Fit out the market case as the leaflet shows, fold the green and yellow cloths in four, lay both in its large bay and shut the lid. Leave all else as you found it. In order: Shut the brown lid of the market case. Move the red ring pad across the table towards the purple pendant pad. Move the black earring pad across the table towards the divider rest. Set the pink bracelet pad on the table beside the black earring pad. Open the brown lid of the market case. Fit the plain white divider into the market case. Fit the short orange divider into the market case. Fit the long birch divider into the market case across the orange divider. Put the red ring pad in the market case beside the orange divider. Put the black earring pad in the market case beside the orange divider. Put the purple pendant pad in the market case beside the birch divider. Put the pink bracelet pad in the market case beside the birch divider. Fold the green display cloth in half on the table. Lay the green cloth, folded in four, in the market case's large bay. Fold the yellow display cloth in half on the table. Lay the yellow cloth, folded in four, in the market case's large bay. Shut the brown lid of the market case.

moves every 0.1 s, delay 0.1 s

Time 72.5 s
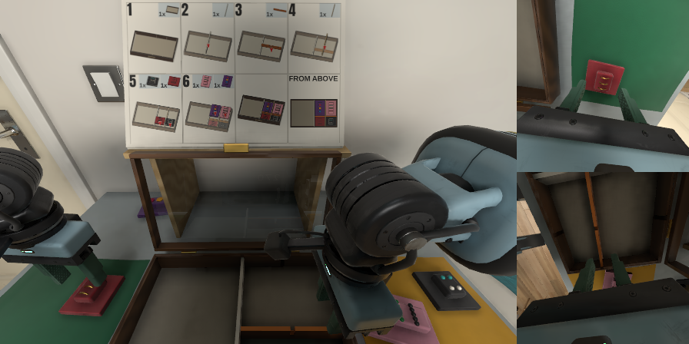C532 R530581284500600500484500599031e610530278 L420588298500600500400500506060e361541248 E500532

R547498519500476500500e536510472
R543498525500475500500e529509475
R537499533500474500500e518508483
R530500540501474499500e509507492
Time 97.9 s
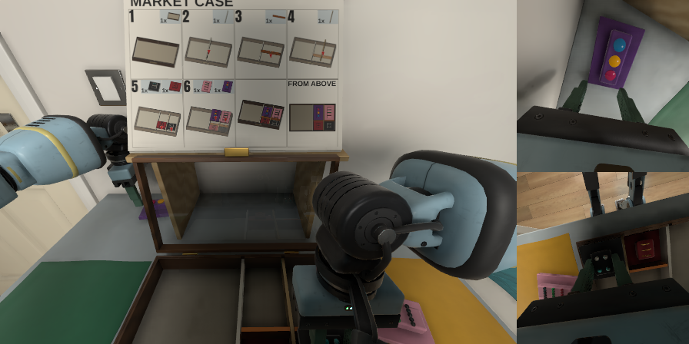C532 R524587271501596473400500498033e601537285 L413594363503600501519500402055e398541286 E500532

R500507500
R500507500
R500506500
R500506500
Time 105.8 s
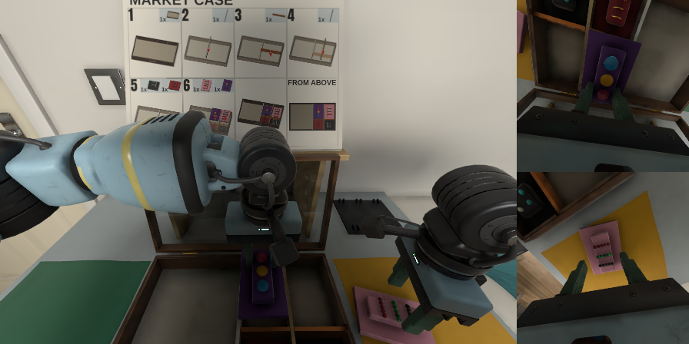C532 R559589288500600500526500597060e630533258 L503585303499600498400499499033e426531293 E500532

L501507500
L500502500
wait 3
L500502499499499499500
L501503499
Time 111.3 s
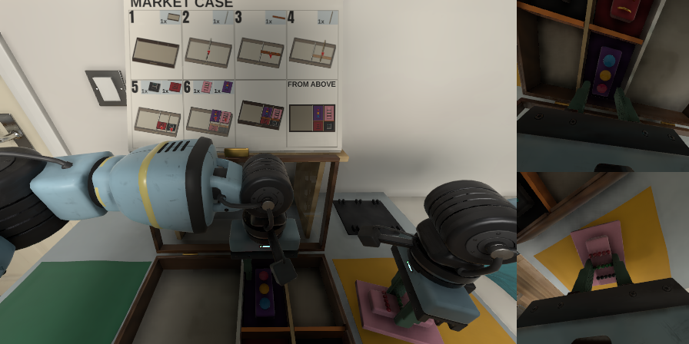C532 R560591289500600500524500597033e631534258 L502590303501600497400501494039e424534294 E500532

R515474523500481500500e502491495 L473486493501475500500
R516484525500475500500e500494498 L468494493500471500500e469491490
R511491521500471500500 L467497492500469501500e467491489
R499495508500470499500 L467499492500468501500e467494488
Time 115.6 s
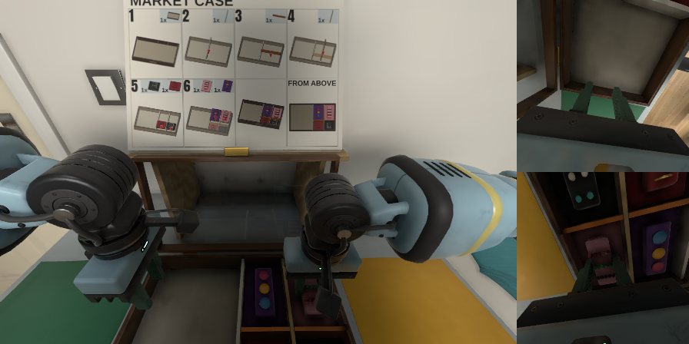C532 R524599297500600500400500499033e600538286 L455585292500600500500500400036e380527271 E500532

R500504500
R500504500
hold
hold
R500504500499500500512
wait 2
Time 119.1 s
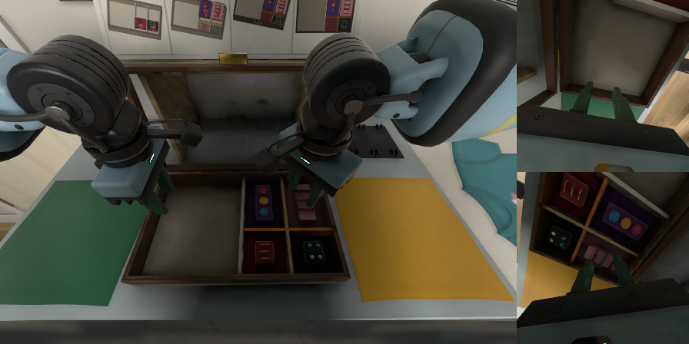C551 R520579298500600500443500582036e596519289 L457578295500600500500500400036e382520276 E500552

R495499496500531501500e496494500
R495499497500531501500e496491499
R496499497500529500500
R497499497499522500500
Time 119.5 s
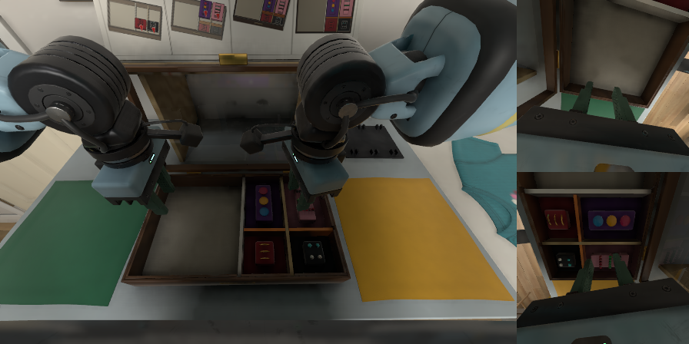C551 R518578297500600500486500599036e594516289 L457578295500600500500500400036e382520276 E500552

R497500498500514500500
R499500500500507500500
R500500500
hold
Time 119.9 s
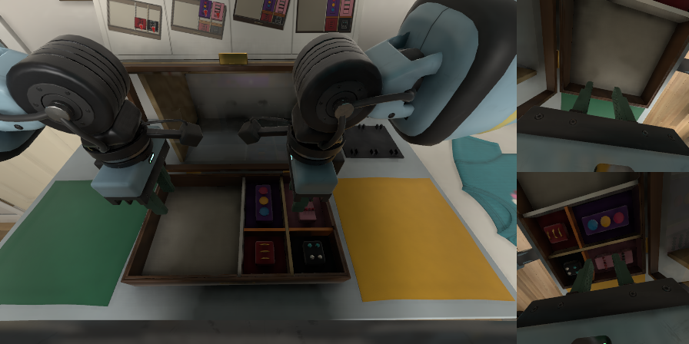C551 R517578296500600500500500600036e594516289 L457578295500600500500500400036e382520276 E500552

R500500500500500500500
hold
B499502500
B498506500
B498510500
B497513501
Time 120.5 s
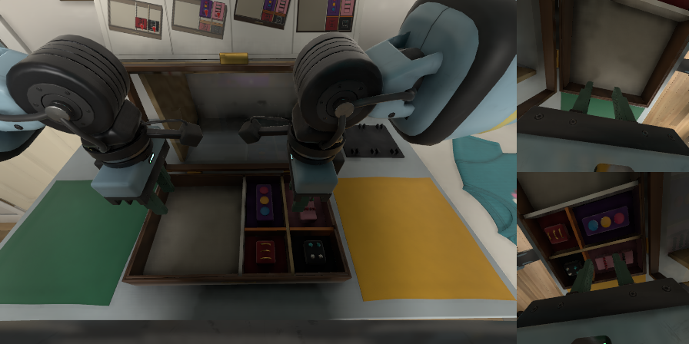C551 R517578296500600500500500600036e593516289 L457578295500600500500500400036e381520276 E500552

B496517501
B495520501
B495524501
B494527501
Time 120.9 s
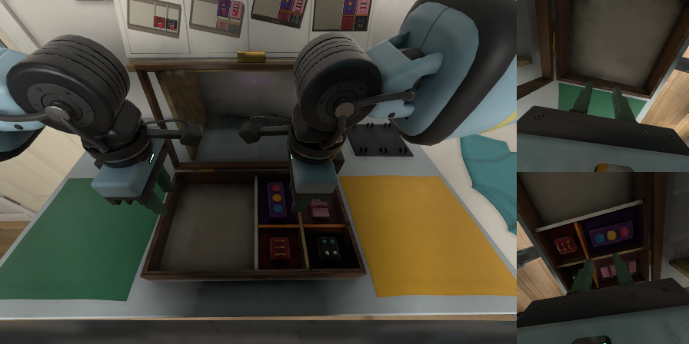C551 R517578296500600500500500600036e592516289 L457578295500600500500500400036e380520276 E500552

B493529501
B493531502
B493533502
B492535501
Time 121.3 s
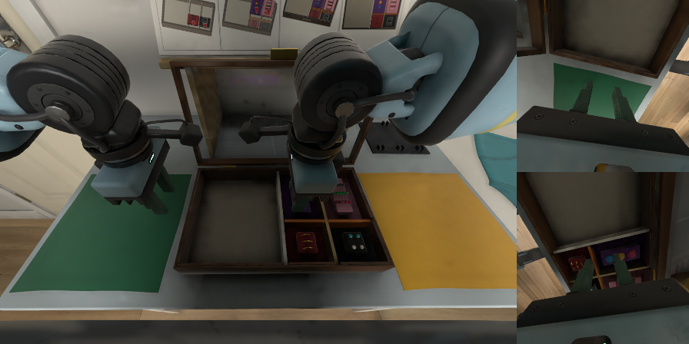C551 R517578296500600500500500600036e592516289 L457578295500600500500500400036e380520276 E500552

B491537501
B491537502
B492537502
B492538502
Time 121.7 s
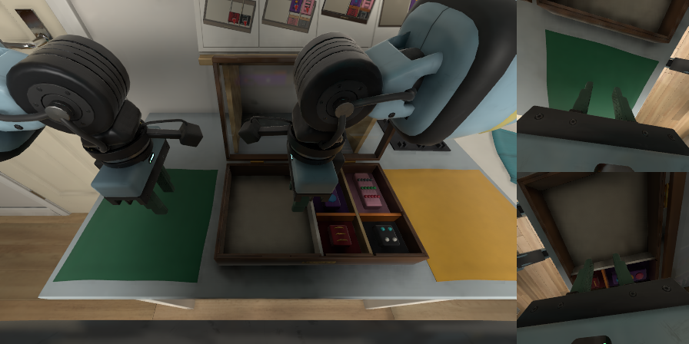C551 R517578296500600500500500600036e592516289 L457578295500600500500500400036e380520276 E500552

B492537501
B492536501
B492535502
B492534502
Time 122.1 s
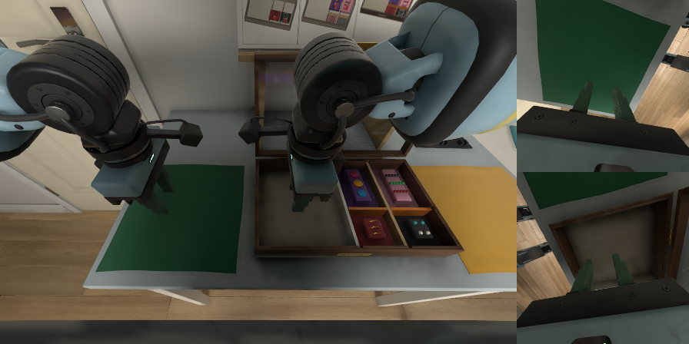C551 R517578296500600500500500600036e592516289 L457578295500600500500500400036e380520275 E500552

B492531501
B493529501
B494526501
B495523501
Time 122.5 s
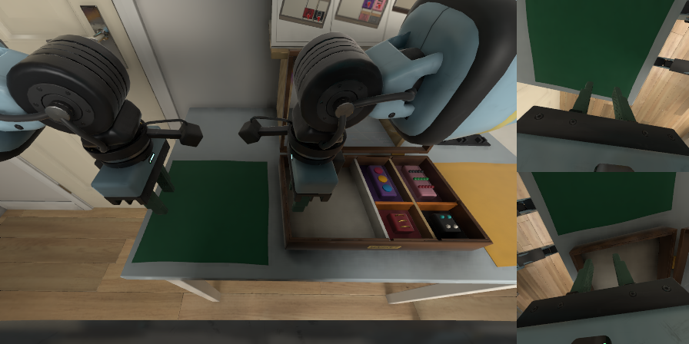C551 R517578296500600500500500600036e592516289 L457578295500600500500500400036e380520276 E500552

B496520501
B496517501
B497513501
B498509500
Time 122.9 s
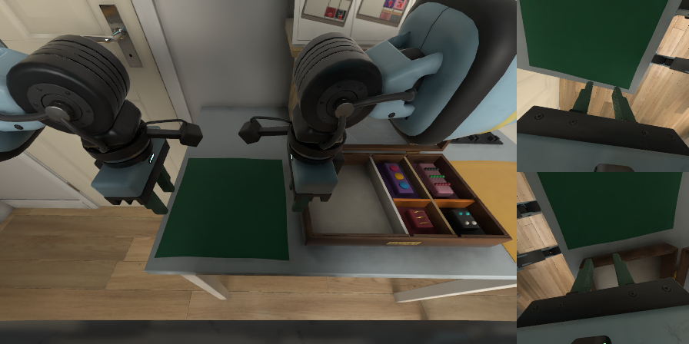C551 R517578296500600500500500600036e593516289 L457578295500600500500500400036e381520276 E500552

L501500500 B499505500
hold
hold
R499504504 L501503505
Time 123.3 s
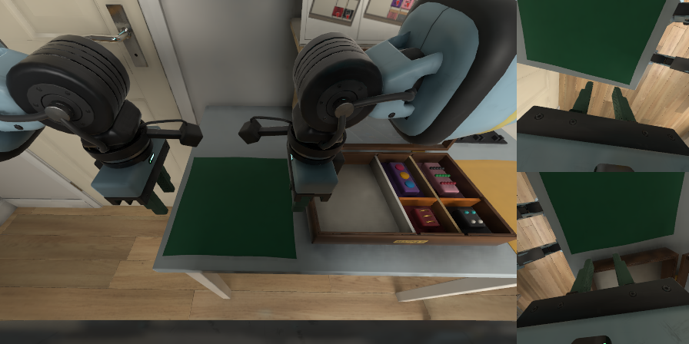C551 R517578296500600500500500600036e594516289 L457578295500600500500500400036e382520276 E500552

R497509510500501500500 L502508512500501500500
R494517520500502500500 L505516523500502500500
R492524526500502500500 L507522531500502500500
R494529521 L505528527500502500500
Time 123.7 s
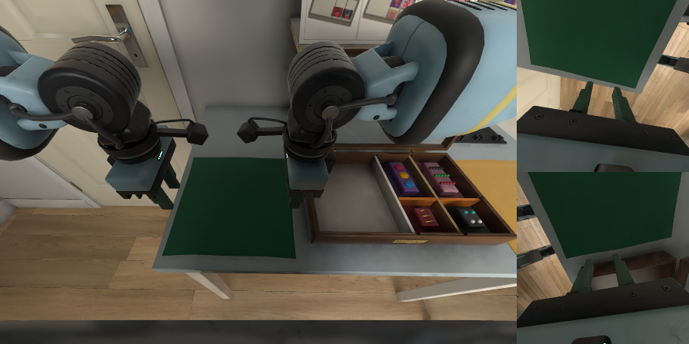C551 R515583302500600500502500600036e590521292 L459583303500600500498500400036e385524280 E500552

R497530512500501500500 L503530517
R499524505 L502525507e504509504
R500517501 L501518502
R500512499 L500512501
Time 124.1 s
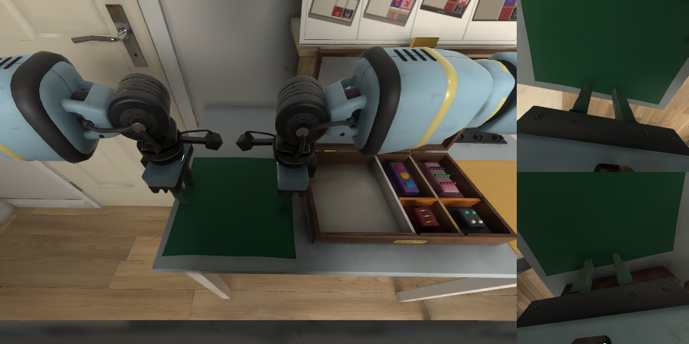C551 R514595307500600499503501600036e589527294 L460595309500600500497500400036e388529283 E500552

R500509499 L499509500
R500505500 L499506499
hold
R500504500500500500500
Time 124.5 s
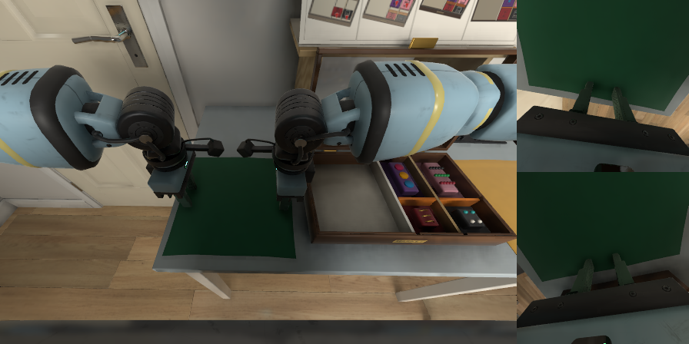C551 R514597307500600500503500600036e588528294 L460597309500600500497500400036e388530283 E500552

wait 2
L500503500
R500503500500500500490 L500503500500500501490
R500503500500500500490 L499503500500500501490
R500503500500500500490
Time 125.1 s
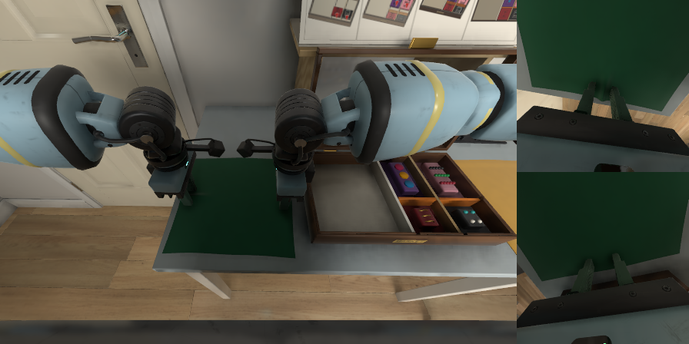C551 R514597307500600500503500600026e588528294 L460597309500600500497500400026e388530283 E500552

hold
R500503500500500500492 L499503500500500500490
L499503500500500500490
R500503500500500500503
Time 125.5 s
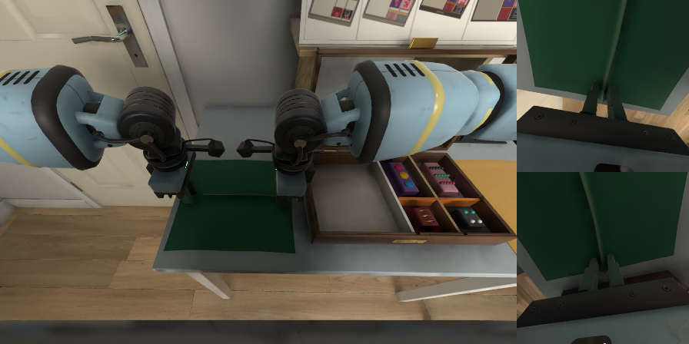C551 R514597307500600500503500600017e588528294 L460597309500600500497500400016e388530283 E500552

L500503500500500500504
R500503500500500500490 L500503500500500500492
R500503500500500500490 L500503500500500500490
R500503500500500500492 L500503500500500500493
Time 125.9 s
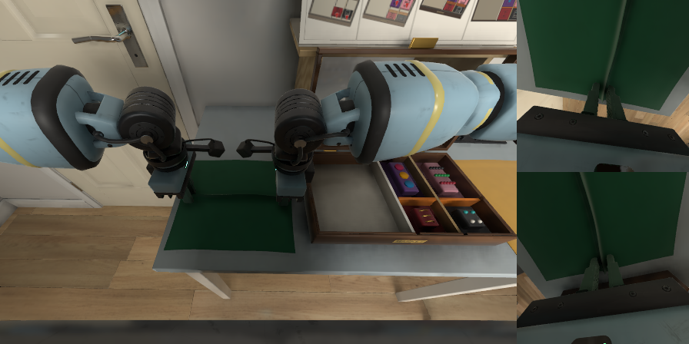C551 R514597307500600501503499600009e588528294 L460597309500600501497501400009e388530283 E500552

R500503500499500500495 L499503500500500500495
hold
hold
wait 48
R501497500e501494499 L499497500
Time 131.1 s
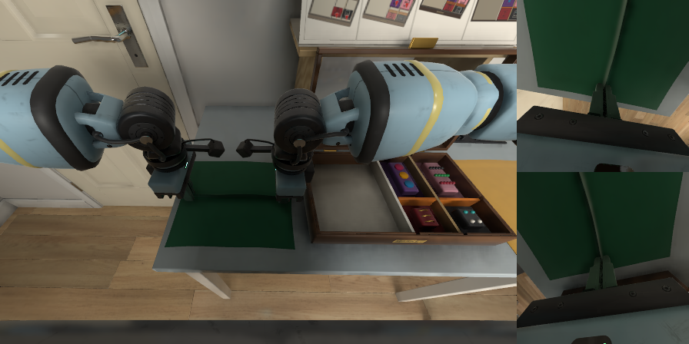C551 R513597307500600500503500600002e588528294 L460597309500600501497501400002e388530283 E500552

R501490500 L499490500
R500478499 L500478498
R500470495 L500469495
R500466487 L500466487
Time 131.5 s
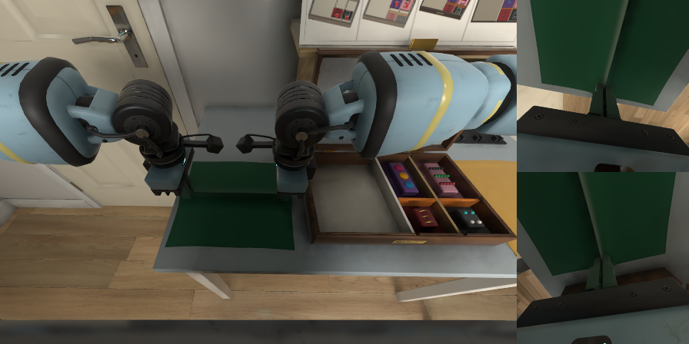C551 R514591306500600500503500600002e589523293 L460591308500600501497501400002e387526282 E500552

R501467479 L500468479
R501468474500499500500 L500469474
R501469473e504479492 L500469472499499500500e495481490
R501471474500499500500e503479491 L500470472e495481490
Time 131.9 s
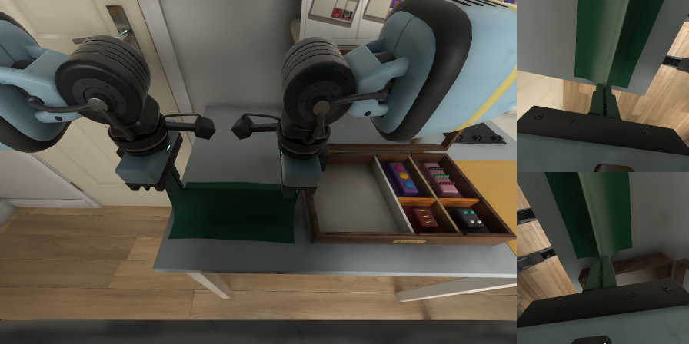C551 R514576297500600500502500600002e591514290 L460577299500600501497501400002e385519278 E500552

R501475478 L499474476e497484491
R501488495 L499488494
R501503513 L500503513
R501514525 L500514524
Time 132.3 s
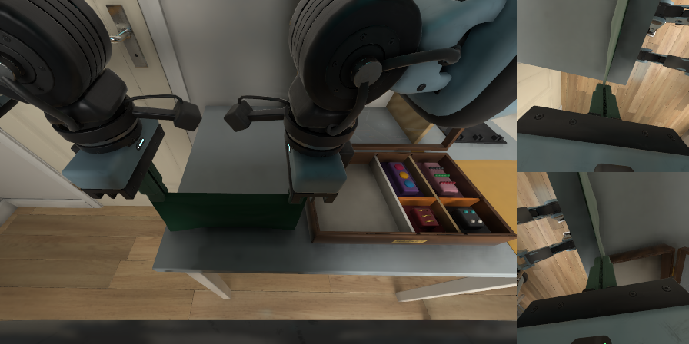C551 R514569293500600501501499600002e592511288 L460569294500600500498500400002e384515277 E500552

R501519528 L500519527
R501521527 L500521527
R501522526 L500522527
R501523526 L499522526
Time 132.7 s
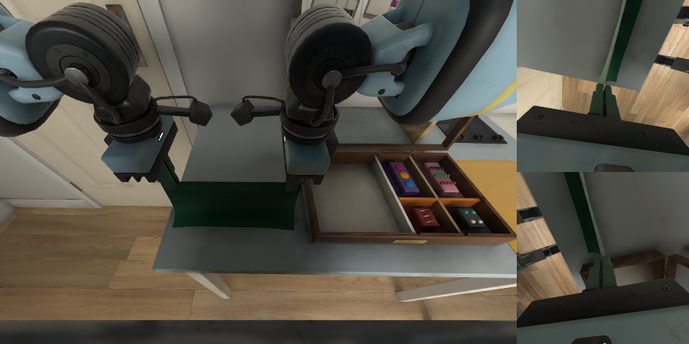C551 R514576303500600500501500600002e591517291 L460576304500600500498500400002e387521280 E500552

R501523525 L499522525
R501523523 L500523524e506509507
R501523522 L500523522e507509507
R501522522e494511504 L499522521e506510507
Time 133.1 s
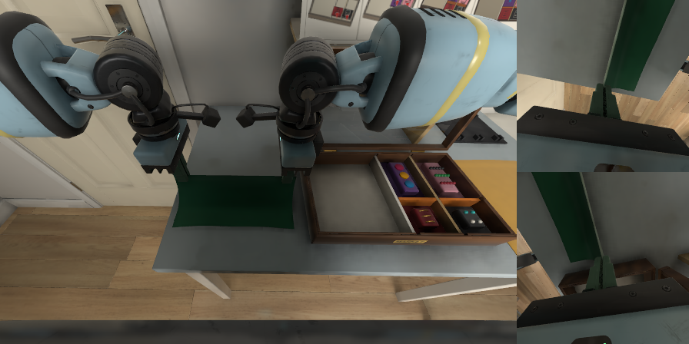C551 R514586313500600500501500600002e589524293 L460586315500600500498500400002e390526284 E500552

R501522520e493510505 L499522520e507510508
R501517517 L499517517
R501513512 L499513512
R501507506 L499507507
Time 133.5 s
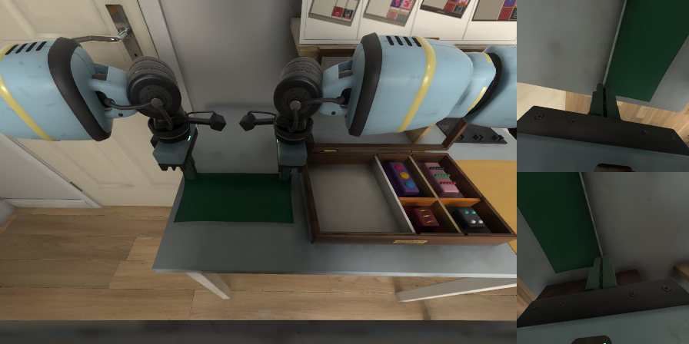C551 R514593321500600500501500600002e586527294 L460593322500600500498500400002e392529286 E500552

R501503502
hold
hold
R501501501500499500517 L499501501500499500517
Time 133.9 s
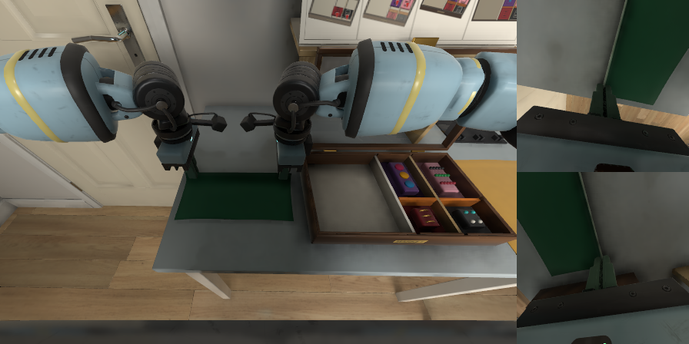C551 R514594322500600500501500600002e586527294 L460594323500600500498500400002e393529286 E500552

hold
L500500500
hold
hold
hold
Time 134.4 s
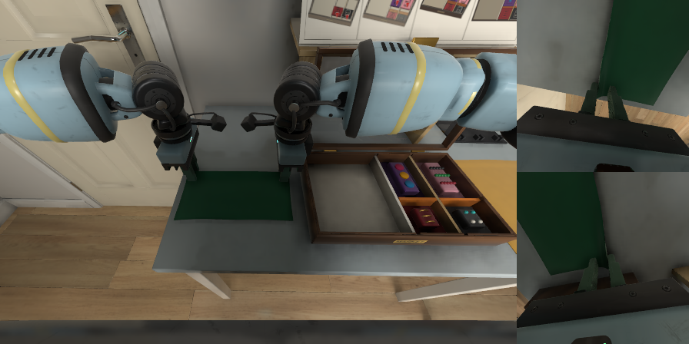C551 R515594322500600500501500600019e586528294 L460594323500600500499500400019e392529286 E500552

hold
R500493500 L500495501
R499485501 L500487501
R499473502500499500500 L500475502
R498465502500496500538 L497467501500500500516
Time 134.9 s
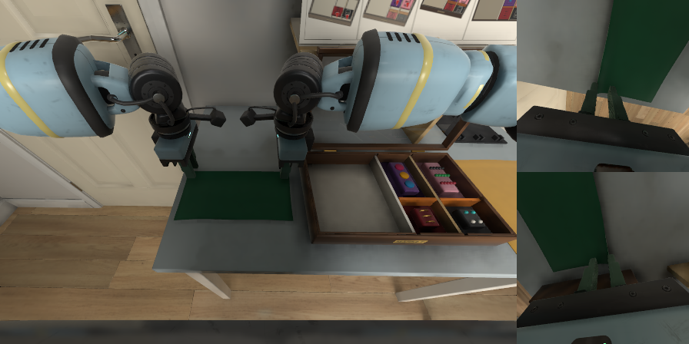C551 R514588322500600500500500600019e586525294 L460588324500600500499500400019e393527286 E500552

R492470498500487500500 L486466495
R485481494500477499500 L474472488
R481491491500471499500e485496503 L463480482
R480497490500468500500e485497503 L458487478
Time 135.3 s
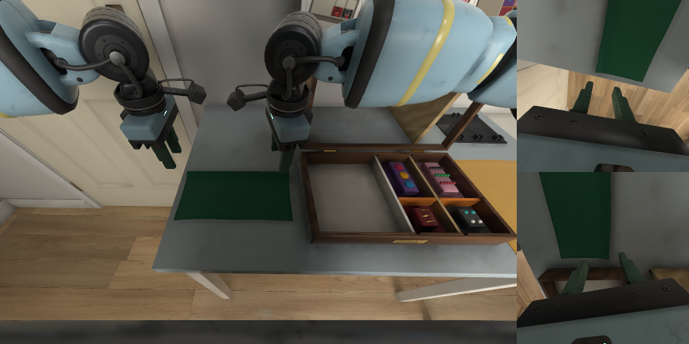C551 R509578320500600500469500595057e582521294 L450576319500600500499500400035e383522278 E500552

R480500490500467500500 L460491478
R480501490500468500500 L465492480
R480501490500468500500 L474495486
R480500490500468500500 L485497492e489499486
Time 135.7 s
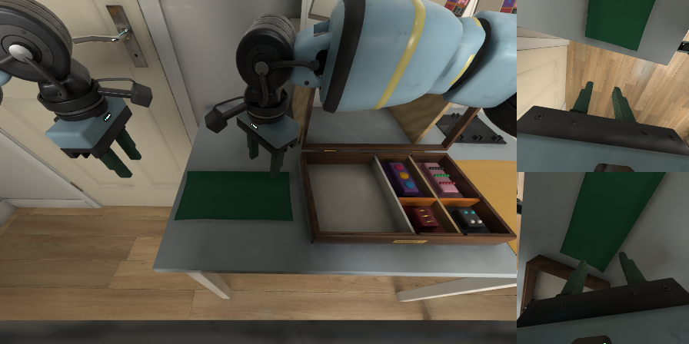C551 R500579316500600500427500568057e575522296 L434573311500600500499500400035e371524266 E500552

R480500490500468500500 L493498496
R481500490500468500500
R481500491500468500500
R481500491500470500500
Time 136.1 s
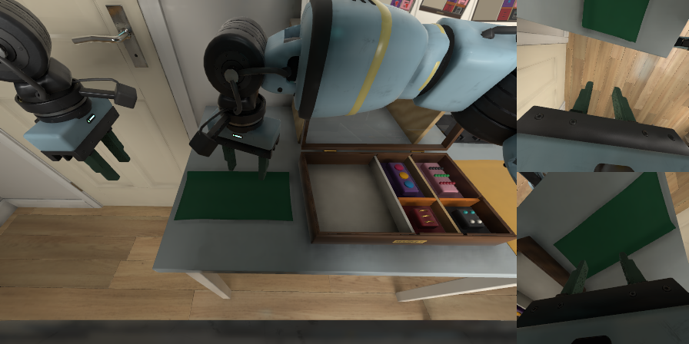C551 R491579312500600500403500525057e567524297 L432572310500600500499500400035e370523264 E500552

R486500493500478500500
R491500495500486501500
R496500498500493501500
hold
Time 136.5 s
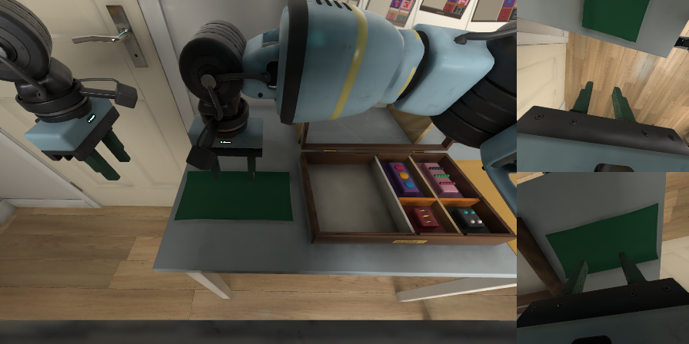C551 R487579309500600500400500501057e563525298 L432572310500600500499500400035e370523264 E500552

R500500500
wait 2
R500506500
R500513500e499502500
R499523501
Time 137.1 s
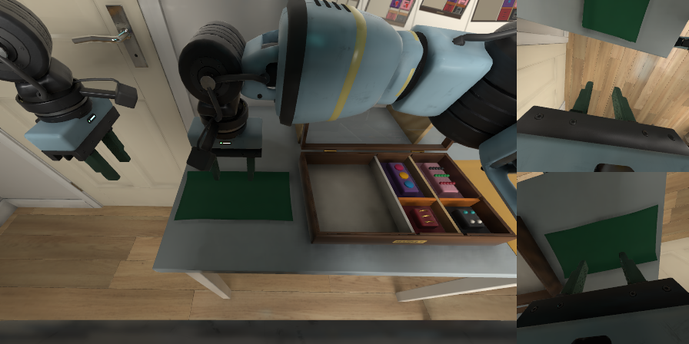C551 R487580309500600500400500501057e563525298 L432572310500600500499500400035e370523264 E500552

R499530502
R499530501
R500525501
R499518500
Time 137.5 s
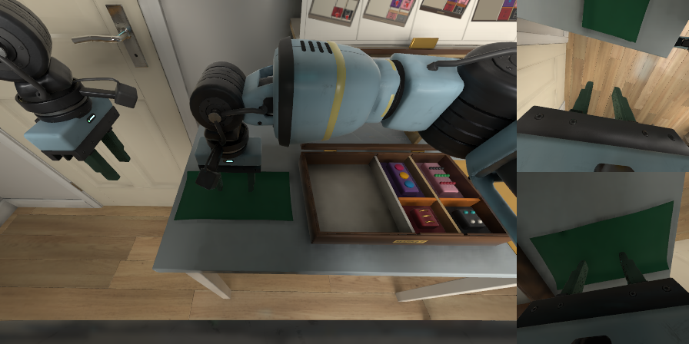C551 R486592310500600500400500501057e563532298 L432572310500600500499500400035e370523264 E500552

R500513500
R500510500
R500508501
R500507500
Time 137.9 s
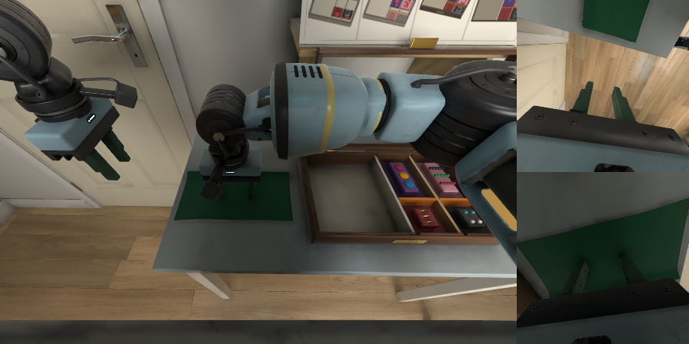C551 R486597310500600500400500501057e562534299 L432572310500600500499500400035e370523264 E500552

R500507500500500500500
L500501501
hold
hold
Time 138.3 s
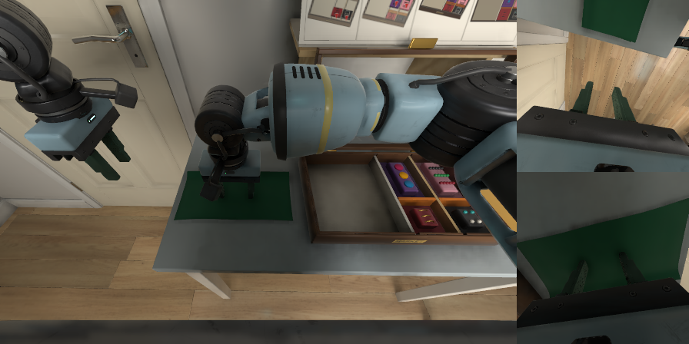C551 R486597310500600500400500501057e562534299 L432572310500600500499500400035e370523264 E500552

R500506501500500500500
R500506501500500500490
R500506500500500500490
hold
R501506500499500500503
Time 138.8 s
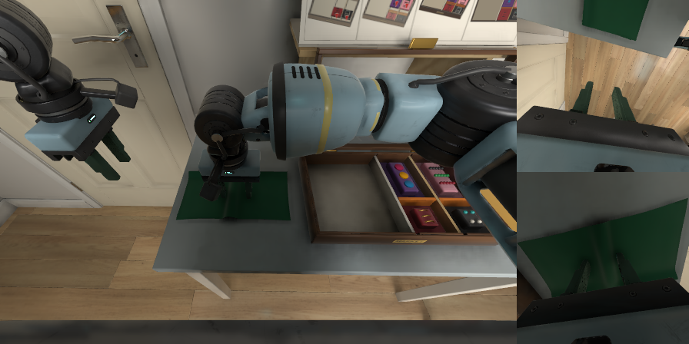C551 R486597310500600500400500501048e562534299 L432572310500600500499500400035e370523264 E500552

R501506500499500500494
R501506500500500500490
hold
R500506500500500500503
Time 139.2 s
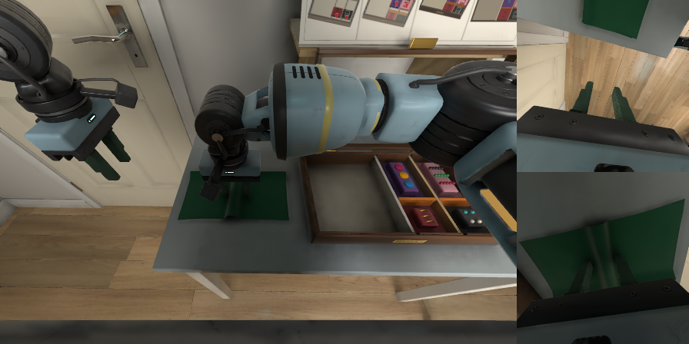C551 R486597310500600500400500501041e562534299 L432572310500600500499500400035e370523264 E500552

R500506500499500500494
R500506500499500500490
hold
R501506500500500500503
